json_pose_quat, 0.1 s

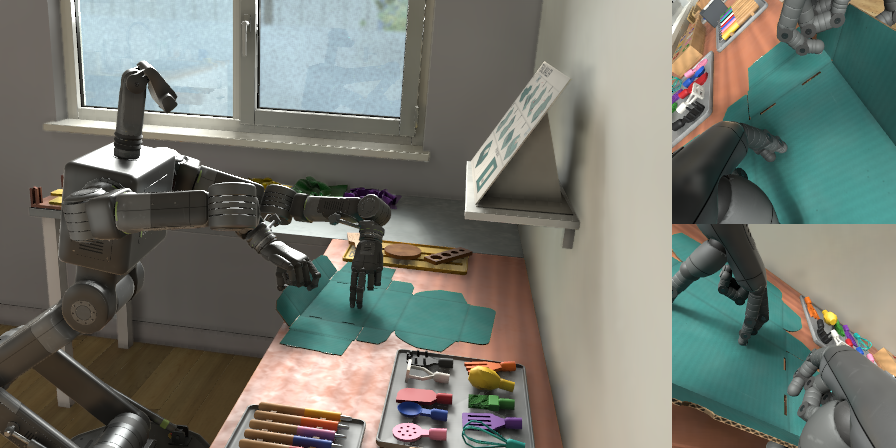R 479 -21 43, 25 -9 -96, 91 -33 27, 26, tips 16 18 108, 16 74 108, 6 43 74, -10 40 66, -21 39 60. L 616 60 16, 1 -2 -100, 5 100 -2, 95, tips 15 8 124, 24 -102 125, 6 -101 125, -10 -40 66, -21 -39 60. Base. Camera 729 -1595 731, -10 95 -30, 99 12 4
{"right": {"position": [0.479, -0.021, 0.043], "rotation": [0.110, 0.812, 0.568, 0.077], "gripper": 0.026, "thumb": [0.016, 0.018, 0.108], "index": [0.016, 0.074, 0.108], "middle": [0.006, 0.043, 0.074], "ring": [-0.010, 0.040, 0.066], "little": [-0.021, 0.039, 0.060]}, "left": {"position": [0.616, 0.060, 0.016], "rotation": [0.005, 0.027, 1.000, -0.012], "gripper": 0.095, "thumb": [0.015, 0.008, 0.124], "index": [0.024, -0.102, 0.125], "middle": [0.006, -0.101, 0.125], "ring": [-0.010, -0.040, 0.066], "little": [-0.021, -0.039, 0.060]}, "base": [0.000, 0.000, 0.000]}

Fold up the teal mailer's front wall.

{"right": {"position": [0.509, -0.027, 0.055], "rotation": [0.075, 0.800, 0.592, 0.055], "gripper": 0.025, "thumb": [0.017, 0.020, 0.106]}, "left": {"position": [0.615, 0.061, 0.002], "rotation": [-0.002, 0.028, 1.000, 0.000], "gripper": 0.093, "thumb": [0.014, 0.005, 0.124], "index": [0.024, -0.102, 0.126], "middle": [0.005, -0.105, 0.127], "ring": [-0.010, -0.040, 0.065], "little": [-0.021, -0.039, 0.059]}}
